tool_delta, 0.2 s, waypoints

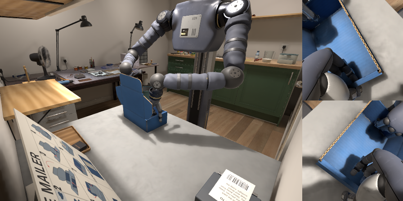R -110 379 834, -25 94 24, 66 34 -66, 20, tips 15 22 124, 15 73 125, 7 43 67, -10 43 60, -22 40 54. L 37 401 687, 32 91 -25, 63 -40 -66, 1, tips 17 -33 123, 17 -52 121, 6 -45 63, -10 -43 56, -22 -42 51. Base. Camera 440, 0 39 92, 100 0 0

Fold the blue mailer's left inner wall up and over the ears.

R500492472488502512501t501498501i500499500m500501506r500497504l500499505 L500500506497502500499t503468485i504519490m500500501r500500500l501501501
